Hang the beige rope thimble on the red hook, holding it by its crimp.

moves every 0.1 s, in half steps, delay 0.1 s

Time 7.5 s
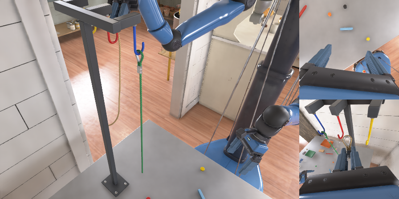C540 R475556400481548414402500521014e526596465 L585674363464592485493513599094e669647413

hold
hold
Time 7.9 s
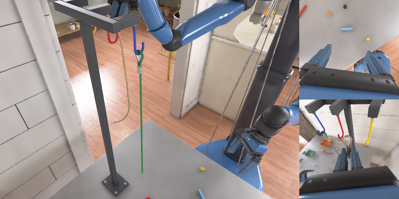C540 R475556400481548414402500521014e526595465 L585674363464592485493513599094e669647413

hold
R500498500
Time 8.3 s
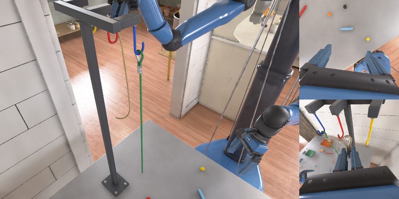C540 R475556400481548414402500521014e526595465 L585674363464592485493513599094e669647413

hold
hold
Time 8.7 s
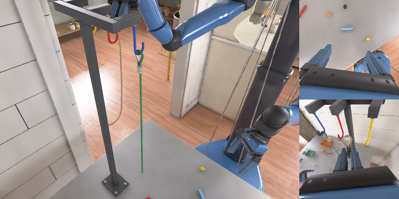C540 R475556400481548414402500521014e526595465 L585674363464592485493513599094e669647413

hold
hold
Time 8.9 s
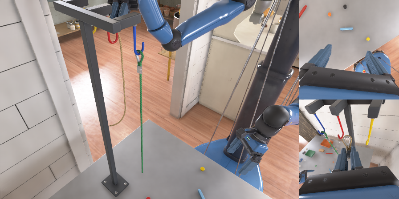C540 R475556400481548414402500521014e526595465 L585674363464592485493513599094e669647413

hold
hold
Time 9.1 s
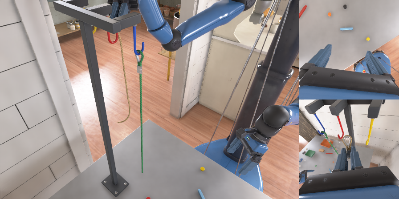C540 R475556400481548414402500521014e526595465 L585674363464592485493513599094e669647413

hold
hold
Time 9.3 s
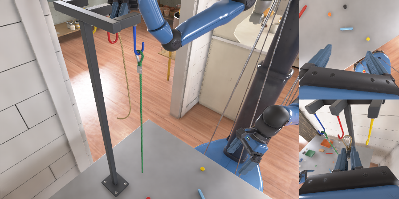C540 R475556400481548414402500521014e526595465 L585674363464592485493513599094e669647413

hold
hold
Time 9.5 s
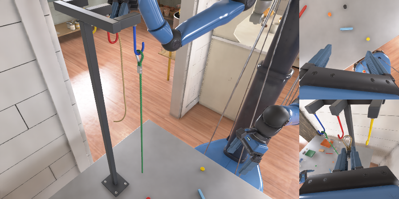C540 R475556400481548414402500521014e526595465 L585674363464592485493513599094e669647413

hold
hold
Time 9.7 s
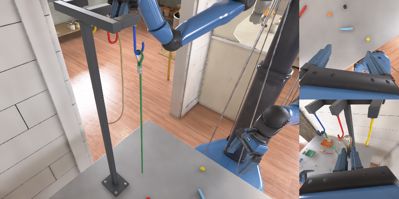C540 R475556400481548414402500521014e526595465 L585674363464592485493513599094e669647413

hold
hold
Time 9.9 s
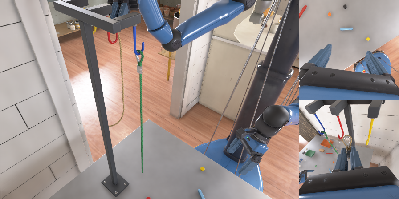C540 R475556400481548414402500521014e526595465 L585674363464592485493513599094e669647413

hold
hold
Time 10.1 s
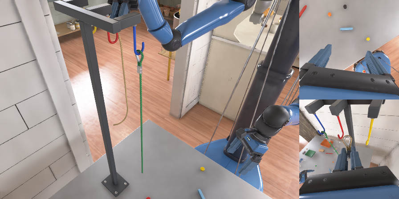C540 R475556400481548414402500521014e526595465 L585674363464592485493513599094e669647413

hold
hold
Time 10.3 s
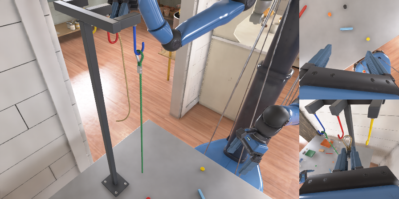C540 R475556400481548414402500521014e526595465 L585674363464592485493513599094e669647413

hold
hold
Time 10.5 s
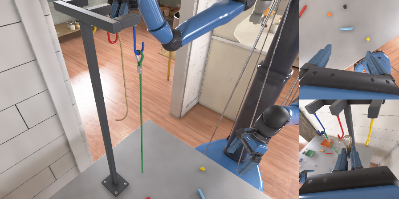C540 R475556400481548414402500521014e526595465 L585674363464592485493513599094e669647413

hold
hold
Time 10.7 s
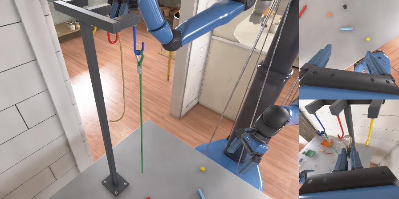C540 R475556400481548414402500521014e526595465 L585674363464592485493513599094e669647413

hold
hold
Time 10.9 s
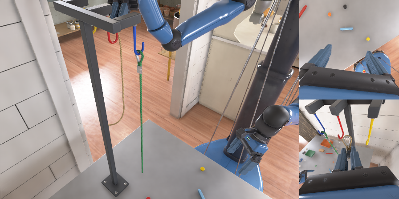C540 R475556400481548414402500521014e526595465 L585674363464592485493513599094e669647413

hold
hold
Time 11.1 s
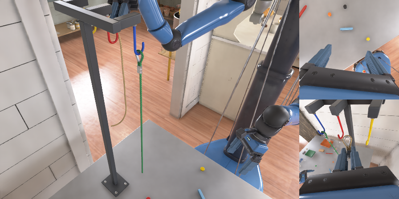C540 R475556400481548414402500521014e526595465 L585674363464592485493513599094e669647413

hold
hold
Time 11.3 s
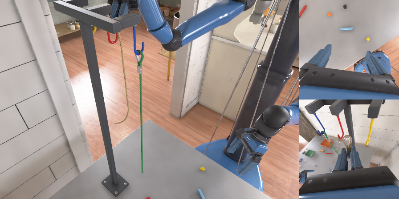C540 R475556400481548414402500521014e526595465 L585674363464592485493513599094e669647413

hold
hold
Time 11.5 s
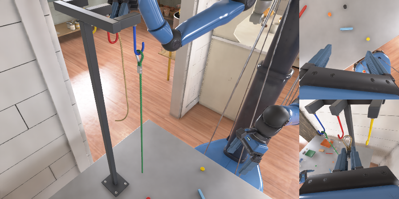C540 R475556400481548414402500521014e526595465 L585674363464592485493513599094e669647413

hold
hold
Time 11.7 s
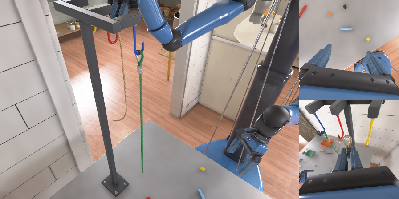C540 R475556400481548414402500521014e526595465 L585674363464592485493513599094e669647413

hold
hold
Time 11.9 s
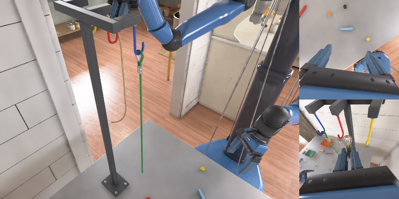C540 R475556400481548414402500521014e526595465 L585674363464592485493513599094e669647413

hold
hold
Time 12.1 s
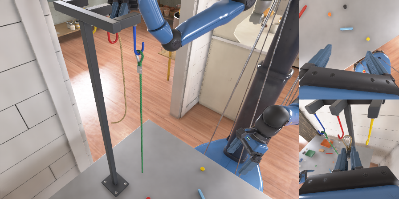C540 R475556400481548414402500521014e526595465 L585674363464592485493513599094e669647413

R509500488
R518500477
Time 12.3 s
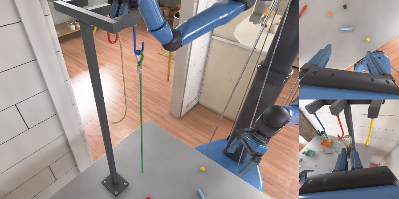C540 R475556400481548414402500521014e526595465 L585674363464592485493513599094e669647413

R522498472
R521498470
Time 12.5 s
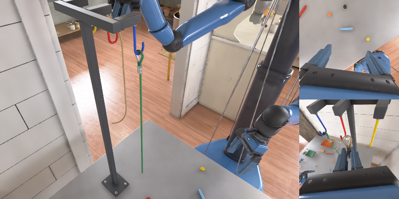C540 R478556396481548414402500521014e527596462 L585674363464592485493513599094e669647413

R519498473
R515500480
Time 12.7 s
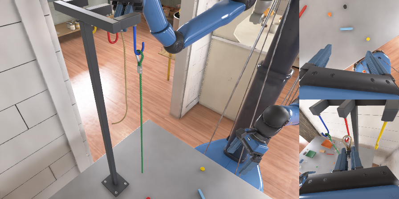C540 R480556393481548414402500521014e528596461 L585674363464592485493513599094e669647413

R508500490
hold
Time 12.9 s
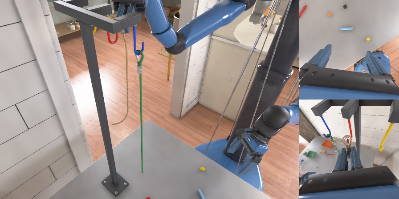C540 R481556391481548415402500521014e528596459 L585674363464592485493513599094e669647413

hold
hold
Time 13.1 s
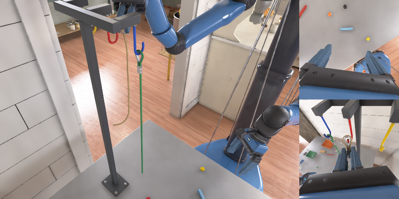C540 R481556391481548414402500521014e529596459 L585674363464592485493513599094e669647413

hold
hold
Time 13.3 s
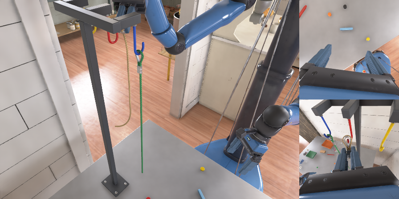C540 R481556391481548414402500521014e529596459 L585674363464592485493513599094e669647413

hold
hold
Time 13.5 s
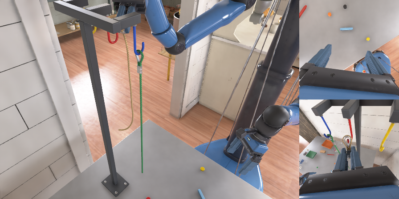C540 R481556391481548414402500521014e529596459 L585674363464592485493513599094e669647413

hold
hold
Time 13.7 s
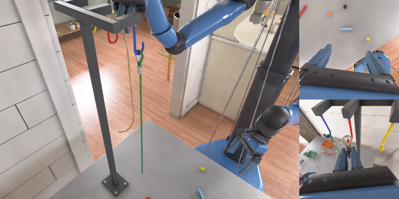C540 R481556391481548414402500521014e529596459 L585674363464592485493513599094e669647413

hold
hold
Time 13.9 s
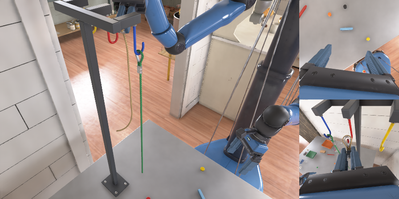C540 R481556391481548414402500521014e529596459 L585674363464592485493513599094e669647413

hold
hold
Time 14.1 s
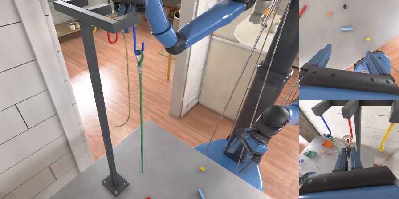C540 R481556391481548414402500521014e529596459 L585674363464592485493513599094e669647413

hold
hold
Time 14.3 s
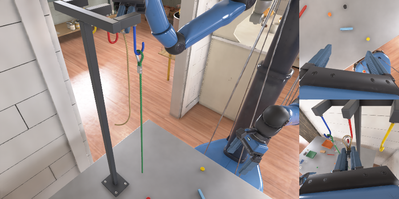C540 R481556391481548414402500521014e529596459 L585674363464592485493513599094e669647413

hold
hold
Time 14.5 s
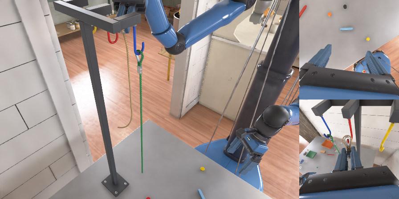C540 R481556391481548414402500521014e529596459 L585674363464592485493513599094e669647413

hold
hold
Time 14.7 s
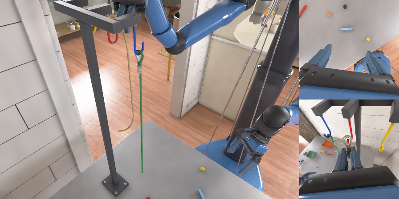C540 R481556391481548414402500521014e529596459 L585674363464592485493513599094e669647413

hold
hold
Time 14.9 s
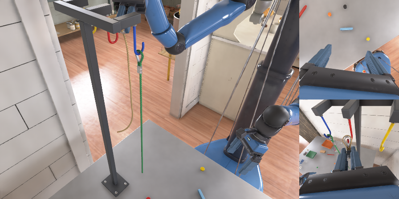C540 R481556391481548414402500521014e529596459 L585674363464592485493513599094e669647413

hold
hold
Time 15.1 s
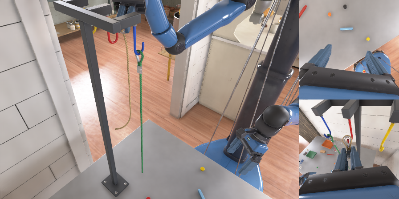C540 R481556391481548414402500521014e529596459 L585674363464592485493513599094e669647413

hold
hold
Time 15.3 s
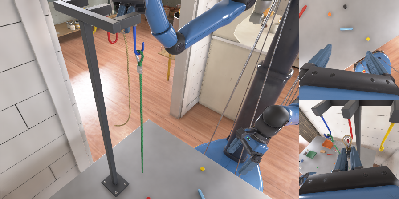C540 R481556391481548414402500521014e529596459 L585674363464592485493513599094e669647413

hold
hold
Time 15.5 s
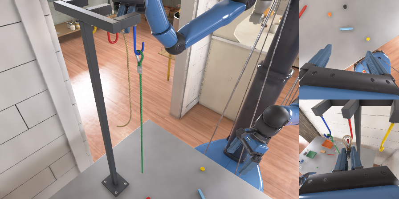C540 R481556391481548414402500521014e529596459 L585674363464592485493513599094e669647413

hold
hold
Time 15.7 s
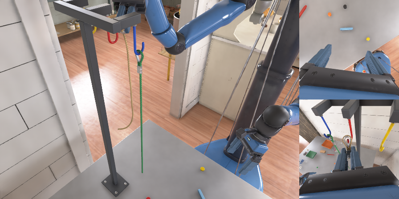C540 R481556391481548414402500521014e529596459 L585674363464592485493513599094e669647413

hold
hold
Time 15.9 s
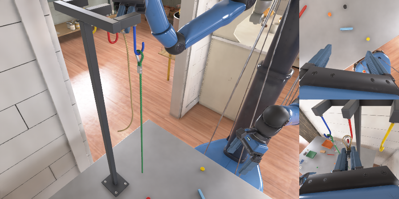C540 R481556391481548414402500521014e529596459 L585674363464592485493513599094e669647413

hold
hold
